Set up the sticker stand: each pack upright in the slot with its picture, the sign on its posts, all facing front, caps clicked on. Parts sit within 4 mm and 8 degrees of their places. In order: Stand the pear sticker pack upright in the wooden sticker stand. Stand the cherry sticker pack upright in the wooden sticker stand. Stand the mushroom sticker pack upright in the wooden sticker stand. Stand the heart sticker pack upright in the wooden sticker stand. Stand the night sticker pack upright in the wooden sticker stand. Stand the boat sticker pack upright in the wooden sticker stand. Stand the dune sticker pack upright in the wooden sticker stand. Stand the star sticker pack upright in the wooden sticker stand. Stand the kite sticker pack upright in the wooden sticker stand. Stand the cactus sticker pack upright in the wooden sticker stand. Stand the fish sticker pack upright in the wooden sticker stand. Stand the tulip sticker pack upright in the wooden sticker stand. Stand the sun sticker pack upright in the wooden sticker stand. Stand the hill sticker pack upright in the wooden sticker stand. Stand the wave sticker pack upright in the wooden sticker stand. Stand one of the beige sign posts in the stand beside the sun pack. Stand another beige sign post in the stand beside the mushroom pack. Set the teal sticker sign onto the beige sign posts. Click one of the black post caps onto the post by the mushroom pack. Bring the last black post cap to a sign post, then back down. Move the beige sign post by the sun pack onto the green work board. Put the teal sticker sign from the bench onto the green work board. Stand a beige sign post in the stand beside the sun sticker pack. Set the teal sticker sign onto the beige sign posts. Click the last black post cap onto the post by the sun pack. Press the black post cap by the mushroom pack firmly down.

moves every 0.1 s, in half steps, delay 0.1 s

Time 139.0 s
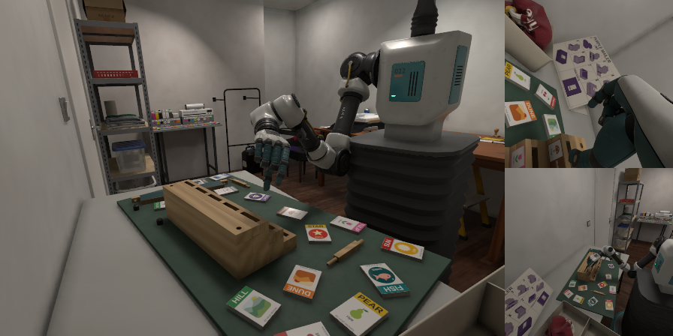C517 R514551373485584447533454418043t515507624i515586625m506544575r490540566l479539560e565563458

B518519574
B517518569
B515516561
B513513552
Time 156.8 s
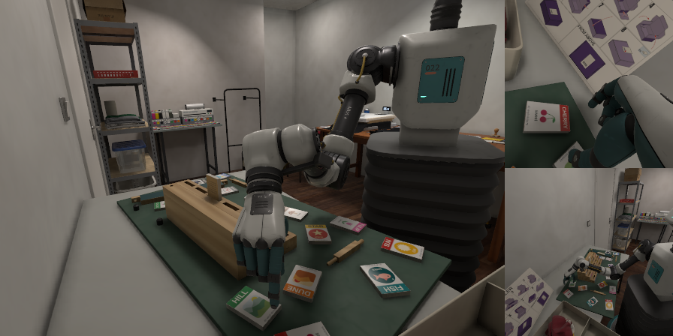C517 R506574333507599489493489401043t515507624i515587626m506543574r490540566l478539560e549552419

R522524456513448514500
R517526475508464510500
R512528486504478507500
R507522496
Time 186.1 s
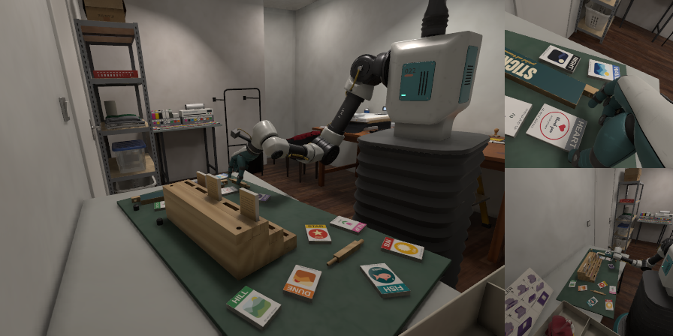C517 R478583491469594485453499588043t515507624i515586625m506544574r490541566l478539559e570564514

hold
hold
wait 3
R501496496
hold
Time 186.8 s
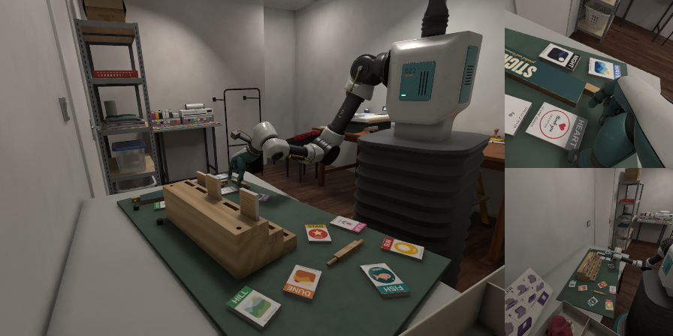C517 R478583491469594485453499589043t515507624i515586625m506544574r490541566l478539559e571564514

hold
R500496498
hold
hold
R502506499
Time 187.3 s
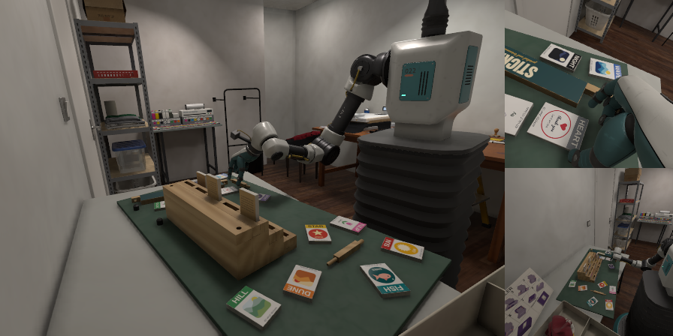C517 R478583490470594485453499589043t515507624i515586625m506544574r490541566l478539559e570564514

R502514499
R502526499
R502530500
R502528499
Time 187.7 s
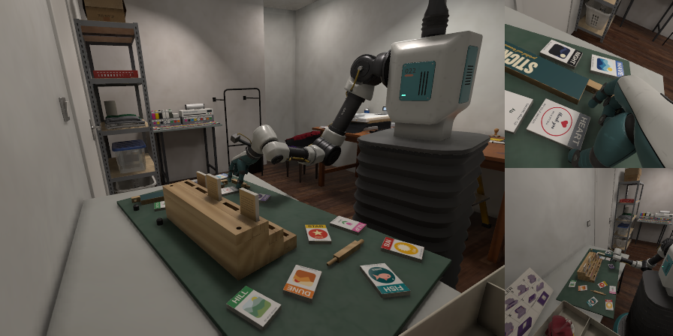C517 R478589490470594485453499589043t515507625i515586625m506544574r490541566l478539559e572565513

R502522499
R500514498
R500510498
hold
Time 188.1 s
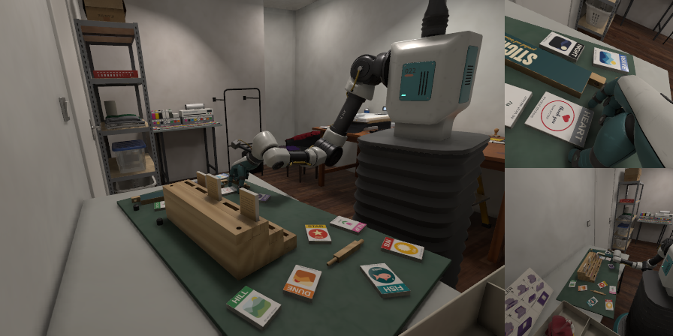C517 R478591490469594485453499588043t515507624i515586625m506544574r490541566l478539559e573565513

hold
R502500500500500502500t500505500i500494500
Rt500510500
R502498500499500504500i500494500
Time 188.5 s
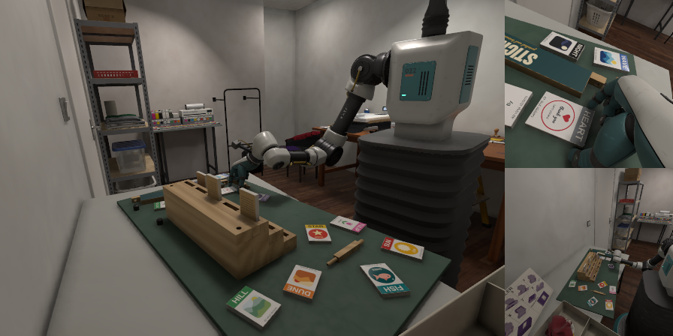C517 R478591490469594484453499588039t515509624i515582625m506544574r490541566l478539559e574565514

Rt500504500i500495500
R502500500499500504500t500498500i500499500
Rt500504500i501494500r500500499
Rt500511499i501489499m500500497r500500497l501501498
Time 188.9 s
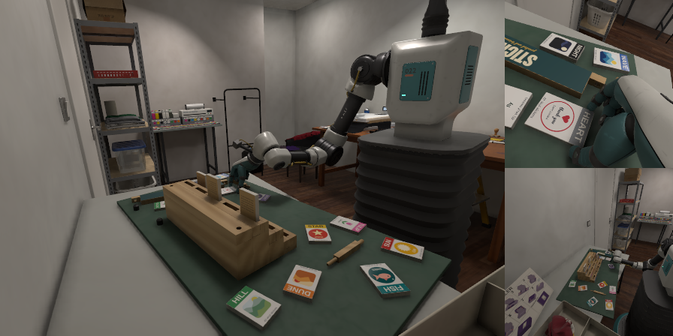C517 R478591490467593483453499588036t516511625i515580625m506544574r490541566l478539559e574565515

Rt500515498i501486498
Ri501488498m500500497r500500497l501501497
R500498498t499517498i501486498m500500497r500500497
Rt499516498m500500497l500500498
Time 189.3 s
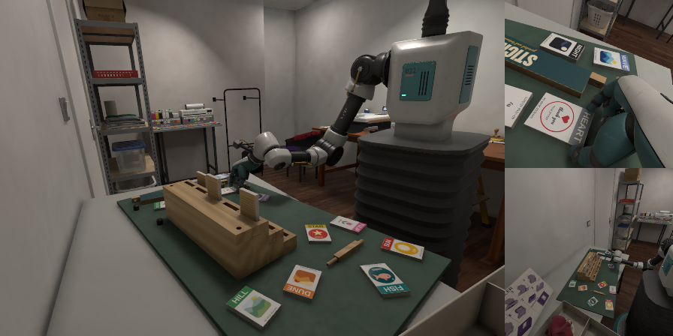C517 R478592490467593483453499588034t516512624i515578625m506544570r490541562l479540556e574565515

R500494498m500500497r500500497l500500498
R500488498m500500497l500500498
R501478496502496500500
R501466494502492500500t501516498m500500497r500501497l500501498
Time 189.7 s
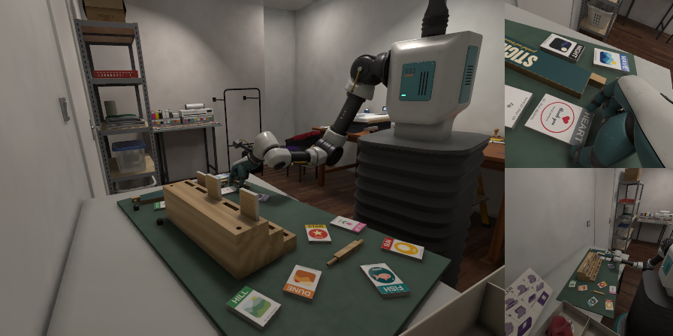C517 R478590490467593484453499588034t514512624i515578625m506544566r490540559l479540554e574565515

R502460486506482501500
R500456475510470501500
R499456465516454500500t502516498m500501498r499501499l500501499
R497458454520440501500
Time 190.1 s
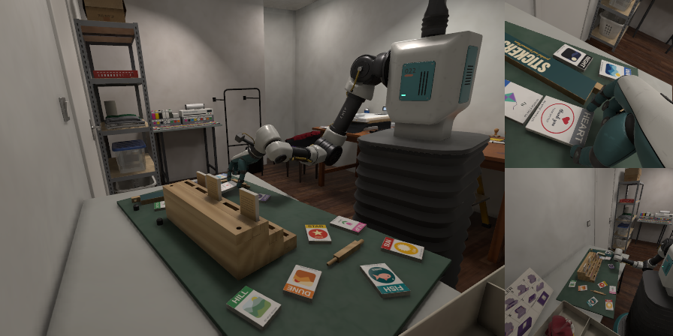C517 R478583486470594484437494578034t514512624i515578625m506544564r490542557l478541552e573565515

R499462448524432504500
R500462444526430505500
R500464442526430505500
R498464442527430507500
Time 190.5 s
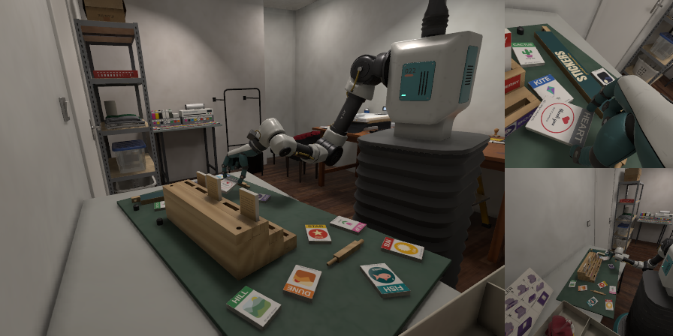C517 R477576476475596487410482540034t515513624i515578625m506545563r490542556l478542551e574565514

R499466440527428507500
R501468438527428509500
R501468438526430511500
R501470438528432513500
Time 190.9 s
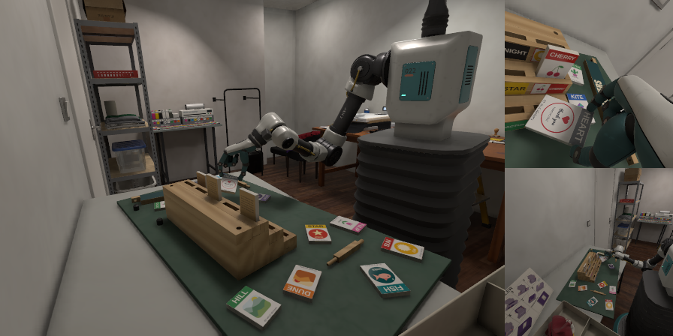C517 R477570463474596493405473485034t515513624i515578625m506545563r490542556l478542551e572565512

R501470438527432515500
R501472438527432517500
R503472441526430519500
R505472441528432522500
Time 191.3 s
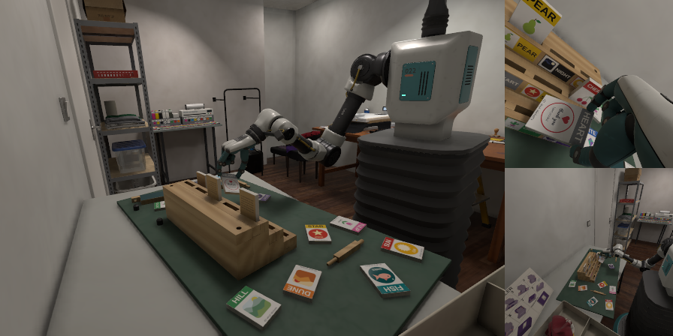C517 R477565452465594497426470440034t515513624i515578625m506545563r490542556l478542551e569564509

R505472441527432523500
R507472442525432523500
R508474444525432523500
R508474444523434524500
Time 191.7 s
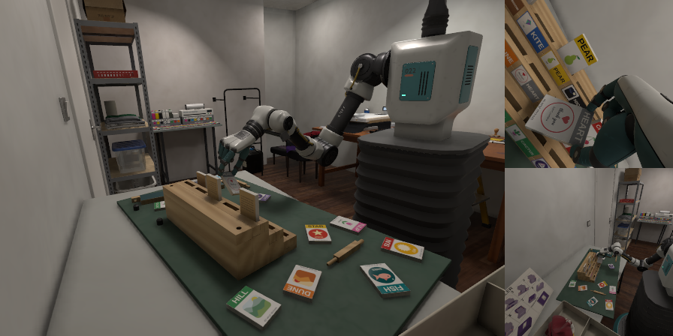C517 R477560442454589495459473413034t515513624i515578625m506545563r490542556l478542551e565562505

R508474444522432526500
R508474444520432526500
R508476446520432528500
R505478450518434527500
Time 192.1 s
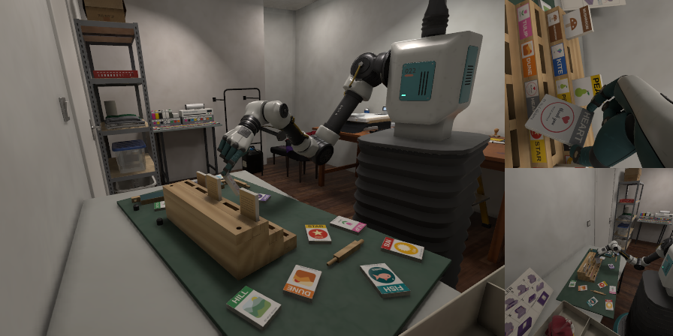C517 R478556431444581484505484401034t515513624i515578625m506545563r490542556l478542551e559559500

R503480449517432529500
R500480451515432531500
R502484453513438530500
R502488459508446527500
